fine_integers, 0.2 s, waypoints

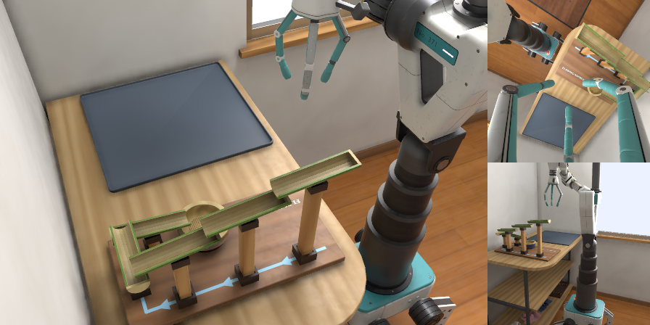R 320 -55 1176, 3 1 -100, 100 -2 3, 67, tips 0 -41 200, 34 20 200, -34 20 200. Base. Camera 731 590 1726, -28 -64 -71, -92 40 0
31966,-5506,117584,22329,21823,454,6701,0,-4051,20003,3430,1982,19974,-3435,1965,19978,0,0,0

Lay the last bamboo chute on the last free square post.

32058,-5720,117584,22311,21801,402,6673,0,-3969,19909,3464,1990,19978,-3467,1979,19982,-65,-17,-2
